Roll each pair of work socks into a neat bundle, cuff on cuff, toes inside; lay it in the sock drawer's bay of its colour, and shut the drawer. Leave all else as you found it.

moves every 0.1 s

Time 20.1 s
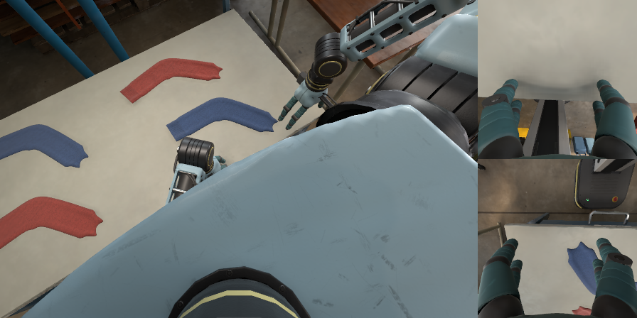C571 R551645341500600500420500441111t519434631i519566631m481566631r481434631e592527328 L479668293500600500580500559112t519566631i519434631m481434631r481566631e462613218 E464572

R500499499 L500500499
E510513
E535504
E569491
E602477
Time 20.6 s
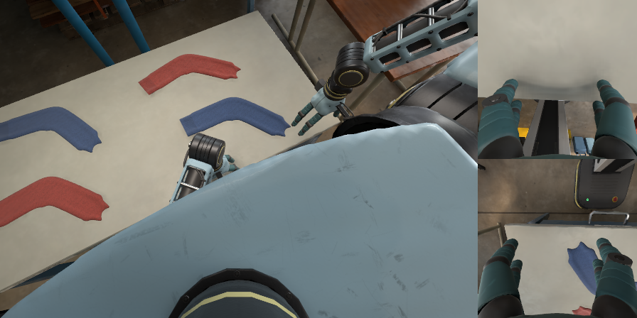C571 R562645336500600500414500450111t519434631i519566631m481566631r481434631e601527318 L485668295500600500586500550112t519566631i519434631m481434631r481566631e460613223 E471572

E622464
E624459
E606463
L499499499 E573474
hold
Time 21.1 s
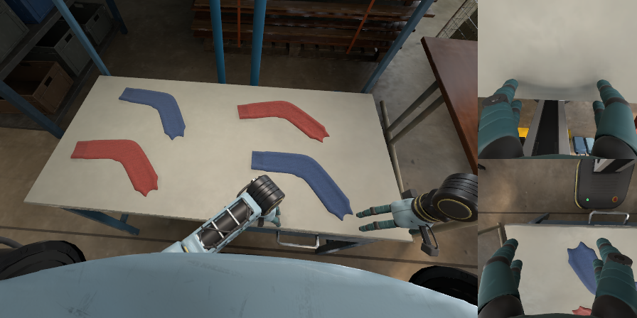C560 R606648283500600500400500507111t519434631i519566631m481566631r481434631e628529246 L519670293500600500600500493112t519566631i519434631m481434631r481566631e458615247 E505561

hold
hold
hold
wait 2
R485490511500505500500t500502500i500498500m500498500r500502500 L494487507t500498500i500503500m500503500r500497500
R472480524500510500500t500512500i500488500m500488500r500512500 L489475515t500488500i500512500m500512500r500488500
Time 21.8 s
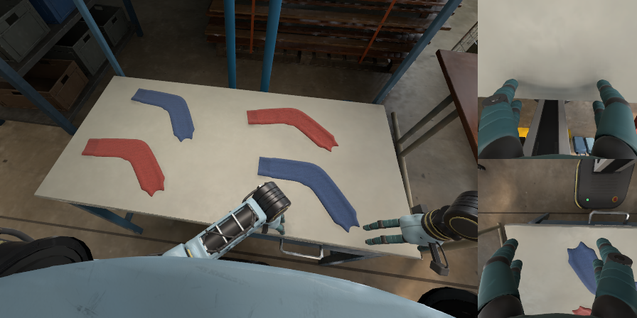C560 R606647280500600500401500511111t519434631i519565631m481565631r481435631e628530242 L521670293500600500599500490112t519566631i519434631m481434631r481566631e458616249 E507560

R460473534500514500500 L485465522t500488500i500512500m500512500r500488500
R458471537500515500500t500511500i500489500m500489500r500511500e508541494 L483465524t500489500i500511500m500511500r500489500
R463472534500515499500t500511499i500490499m500490499r500510499e504526510 L483468525500499500500t500489500i500511500m500511500r500489500
R468474531501515499500t500511500i500489500m500489500r500511500e497499529 L484473524t500489500i500511500m500511500r500489500
R467476530501514500500t500511500i500489500m500489500r500511500 L483475526500498500500t500489500i500511500m500511500r500489500
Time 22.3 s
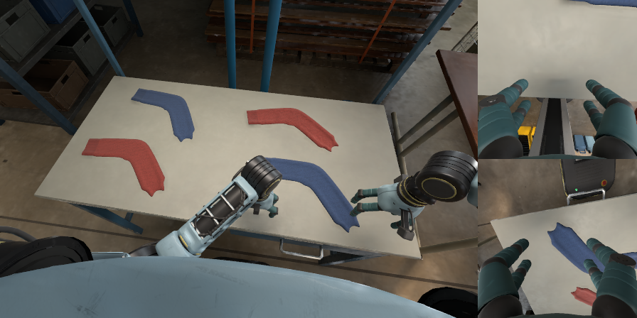C560 R591636294501600500405501532080t519453631i519549631m481549631r481451631e630539244 L514656303500600500600500490080t519548631i519451631m481451631r481549631e457615254 E507560

R462475533501514501500t500512500i500489500m500489500r500512500 L480474530500497500500t500489500i500511500m500511500r500489500
R459473535500515501500t500512500i500489500m500489500r500511500 L478473533500496500500t500489500i500511500m500511500r500489500
R457471537500516501500t500512500i500489500m500489500r500511500 L477472535500495501500t500489500i500511500m500511500r500489500
R457471537500516501500t500512500i500489500m500489500r500511500 L477472536501495500500t500488500i500511500m500511500r500489500e483493542
R458470537501516501500t500510500i500488500m500488500r500512500 L475473538501494500500t500488500i500512500m500512500r500488500e467487556
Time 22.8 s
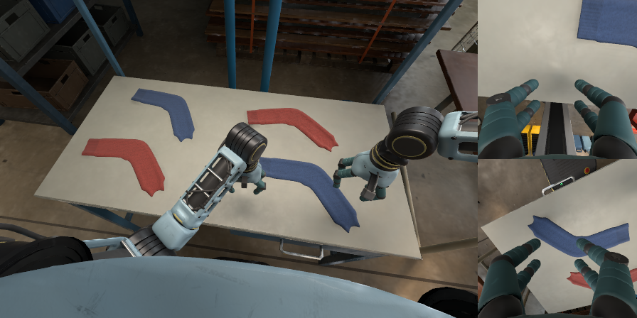C560 R575624309501600499415501552048t519470631i519534631m481534631r481466631e621527265 L506645316501600500600499496049t519531631i519466632m481466632r481534631e456614263 E507560

R458470537501515501500t500505500i500489500m500489500r500511500 L477478533500495500500t500494500i500511500m500511500r500489500e463485554
R457470537501515500500t500504500i500494500m500494500r500506500 L483486521499496501500t500496500i500506500m500506500r500494500e477488535
R458471536500516500500i500498499m500498499r500502499e470491532 L492494508t500498499i500503499m500503499r500498499
R459470535500516501500t500506499i500493498m500493498r500507498 Lt500498500i500502500m500502500r500498500
R465474530501514501500t500501500i500498500m500498500r500502500
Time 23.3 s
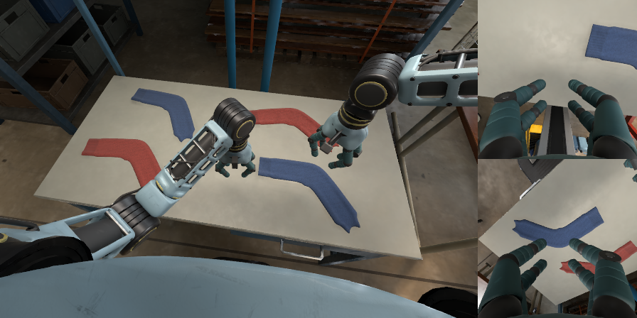C560 R557612324501600499429501571031t519477631i519524631m481524631r481476631e608521279 L500639325500600500600500501032t519523631i519475631m481475631r481525631e447610276 E507560

R478484519 Lr500498500
R490493508 Li500501500m500501500
Rr500499500
Rt500499500
hold
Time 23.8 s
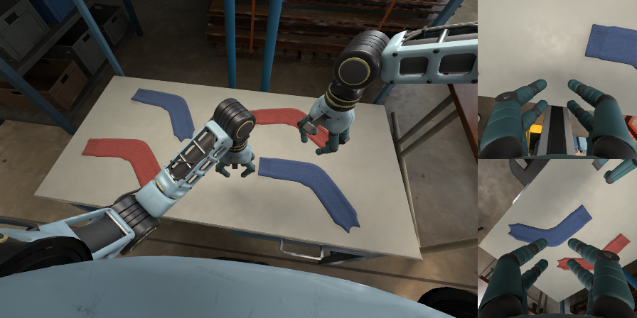C560 R551608329500600500435500576029t519478631i519523631m481523631r481477631e603520283 L500639325500600500600500501030t519523631i519477631m481477631r481523631e447610276 E507560

hold
hold
R499500498
L499499498
R499499498 L499499498
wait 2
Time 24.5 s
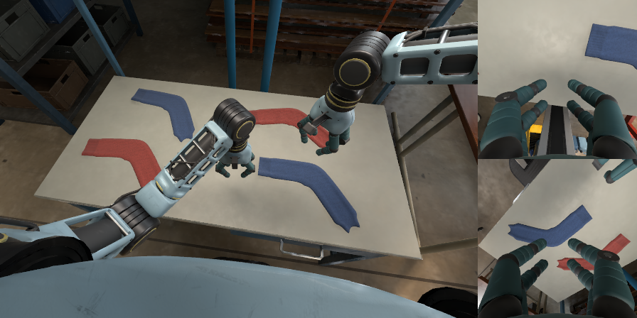C560 R551608329500600500435500576030t519477631i519523631m481523631r481477631e603520283 L500639325500600500600500501030t519523631i519477631m481477631r481523631e447610276 E507560

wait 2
L500500501501501499500
L500500505504504499500
L502501512508509499500
L503501521512516499500
L505500530517523499500e490495510
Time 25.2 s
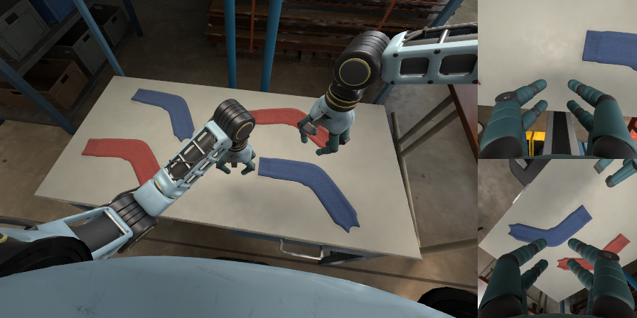C560 R551608329500600500435500576030t519477631i519523631m481523631r481477631e603520283 L501640329501600507600500492030t519523631i519477631m481477631r481523631e445609278 E507560

L506499538522530500500e487494511
L508496545527537503500e484493513
L509492551532544506500e481490515
L510487556537550511500e478488516
L512482557541556517500e475485517
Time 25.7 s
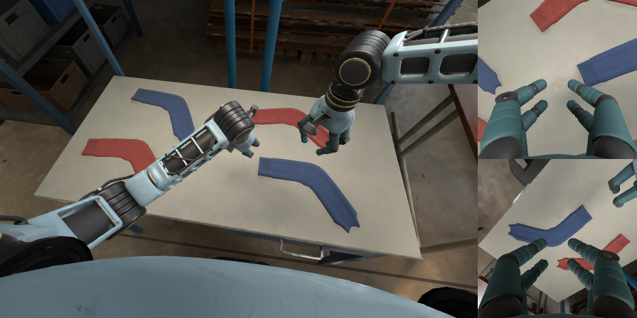C560 R551608329500600500435500576030t519477631i519523631m481523631r481477631e603520283 L504637349508590542580519444030t519523631i519477631m481477631r481523631e438606283 E507560

L514476555546561523500e472483517
L515471551550565530500e469481517
L516468543554567537500e467478516
L516468532558567543500e466476515
L515468520562567547500e465473513
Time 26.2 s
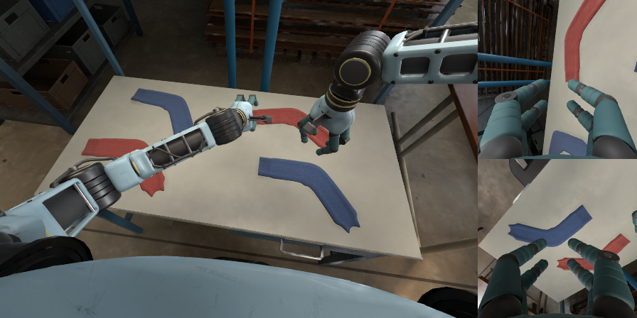C560 R551608329500600500435500576030t519477631i519523631m481523631r481477631e603520283 L511625371534554577492583445030t519523631i519477631m481477631r481523631e426597290 E507560

L513466510565563545500e465472511
L509457503563556533500e468473507
L506451495558551521500
L511447480556552518500
L524450460562558523500
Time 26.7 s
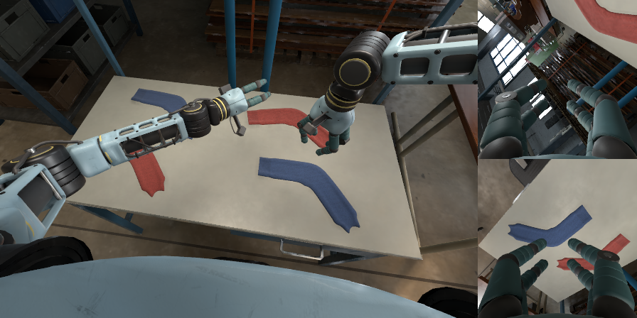C560 R551608329500600500435500576030t519477631i519523631m481523631r481477631e603520283 L517606372578514561447566553030t519523631i519477631m481477631r481523631e414587293 E507560

L533461441570564532500e501469523
L527484433574567538500
L508509439572566543500
L483527455565563546500e513463524
L460534475557558548500e512464520
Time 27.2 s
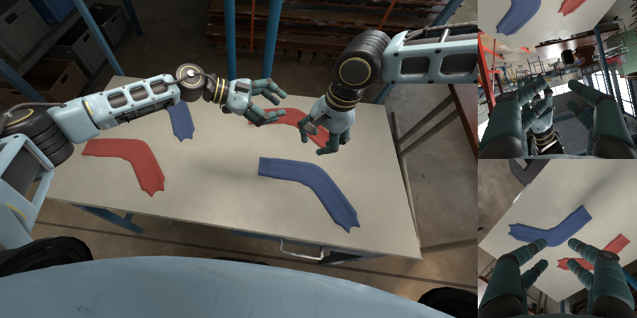C560 R551608329500600500435500576030t519477631i519523631m481523631r481477631e603520283 L525601347592538494520466592030t519523631i519477631m481477631r481523631e414572303 E507560

L442533495548551549500e511464517
L432525511540544548500e511465515
L428514522532537547500e510467512
L430502526526530543500e510472510
L436493526520523539500e509474508
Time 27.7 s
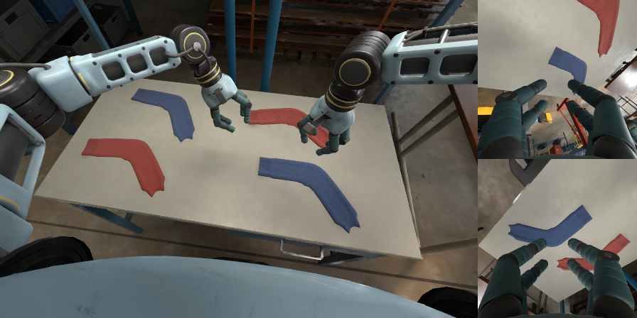C560 R551608329500600500435500576030t519477631i519523631m481523631r481477631e603520283 L498612350537592488589468532030t519523631i519477631m481477631r481523631e417558308 E507560

L446488523515517533500e508478506
L458487518511512526500e508485505
L471488512507508518500
L483492507504504510500
L492496502502501505500
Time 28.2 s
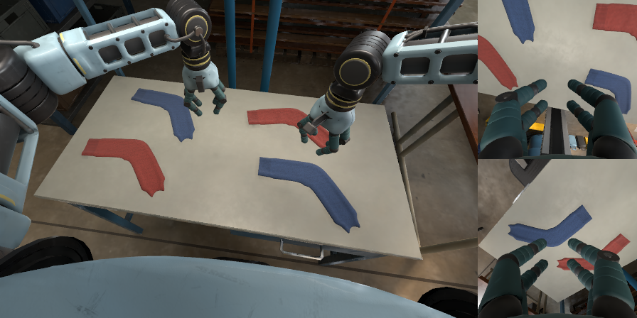C560 R551608329500600500435500576030t519477631i519523631m481523631r481477631e603520283 L479608358502600499599498512030t519523631i519477631m481477631r481523631e419552310 E507560

hold
L500499499
hold
hold
B502499500
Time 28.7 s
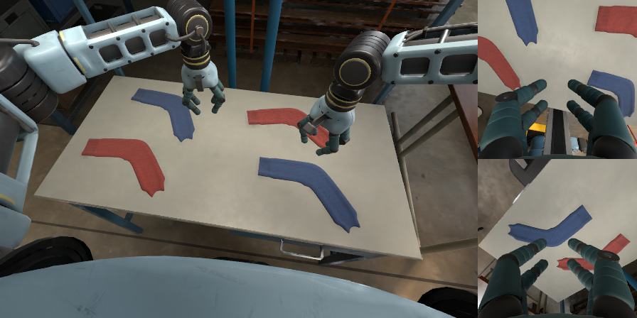C560 R551608329500600500435500576030t519477631i519523631m481523631r481477631e603520282 L479608358500600500599500512030t519523631i519477631m481477631r481523631e419552310 E507560

B509495499
B519489498
B529483496
B537478495
B544475494
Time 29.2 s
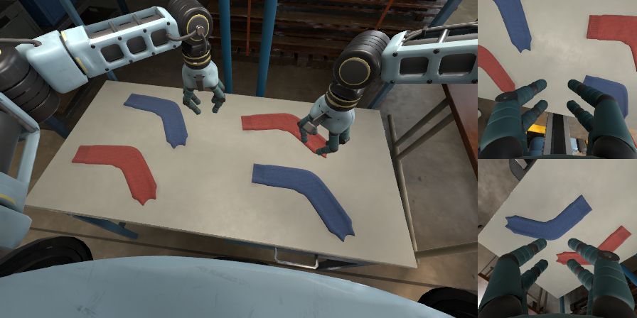C560 R552608330501600500435500576030t519477631i519523631m481523631r481477631e604520284 L480608359500600500599500512030t519523631i519477631m481477631r481523631e421552311 E507560

B548472494
B550471494
B550471494
B547473494
L499499498 B542476495
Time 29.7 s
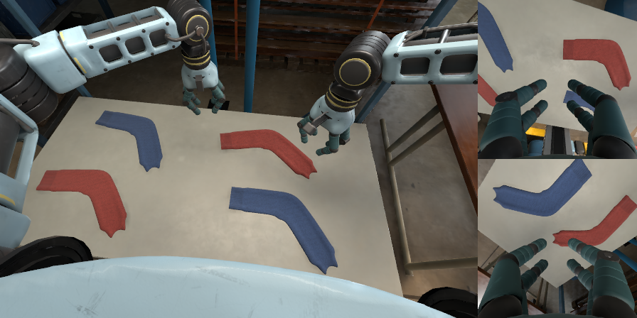C560 R551608329500600500435500576030t519477631i519523631m481523631r481477631e603520282 L479608358500600500599500512030t519523631i519477631m481477631r481523631e419552309 E507560

B535480496
B528485496
B518490497
hold
hold
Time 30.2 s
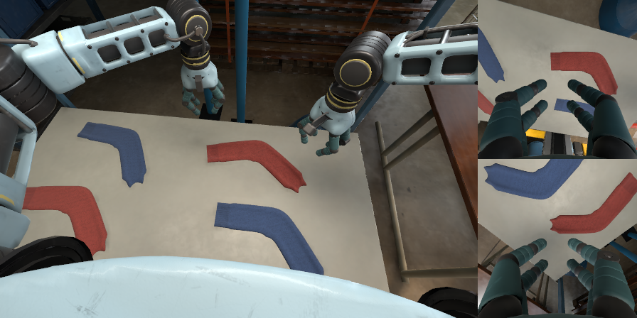C560 R551608328500600500435500576030t519477631i519523631m481523631r481477631e602519281 L478608357500600500599500512030t519523631i519477631m481477631r481523631e417552308 E507560

hold
hold
hold
hold
hold
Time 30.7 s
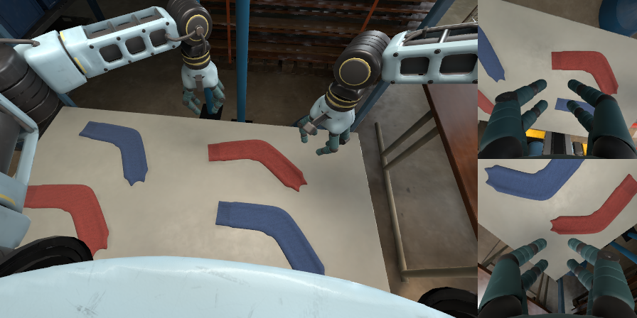C560 R551608329500600500435500576030t519477631i519523631m481523631r481477631e603520283 L479608358500600500599500512030t519523631i519477631m481477631r481523631e419552310 E507560

hold
hold
hold
hold
hold
